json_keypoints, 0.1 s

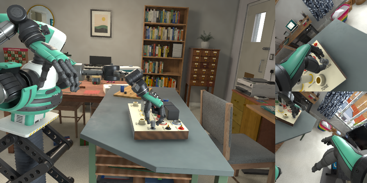R 343 -328 286, 1 0 -100, 100 0 1, 96, tips 15 -12 123, 21 106 124, 4 106 125, -13 107 122, -28 104 102. L 633 -39 82, -1 -1 -100, -100 -9 1, 24, tips 16 -28 124, 24 -66 125, 6 -66 125, -10 -41 64, -21 -39 58. Base. Camera 675 -904 433, -13 96 -24, 99 15 5
{"right": {"points": [342.6, -327.4, 405.6, 285.4, -327.8, 285.3, 401.4, -327.7, 286.0], "thumb": [14.9, -12.0, 123.1], "index": [21.1, 105.6, 124.2], "middle": [3.9, 106.3, 125.3], "ring": [-12.5, 106.7, 121.6], "little": [-28.2, 104.4, 102.2]}, "left": {"points": [634.5, -37.4, 201.7, 611.3, -41.0, 82.0, 654.9, -37.1, 81.4], "thumb": [15.6, -27.6, 124.5], "index": [24.1, -66.3, 125.1], "middle": [6.2, -66.3, 125.1], "ring": [-9.8, -40.5, 63.8], "little": [-21.5, -38.9, 58.1]}, "base": [0.0, 0.0, 0.000]}

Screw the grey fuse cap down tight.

{"right": {"points": [342.7, -327.8, 405.5, 285.4, -328.2, 285.1, 401.4, -328.1, 285.9]}, "left": {"points": [633.7, -38.3, 202.3, 617.5, -49.6, 82.6, 647.4, -29.7, 82.0], "thumb": [14.7, -32.6, 124.5], "index": [24.1, -62.3, 125.1], "middle": [6.2, -61.3, 125.1], "ring": [-9.8, -40.4, 65.9], "little": [-21.2, -39.0, 58.5]}}
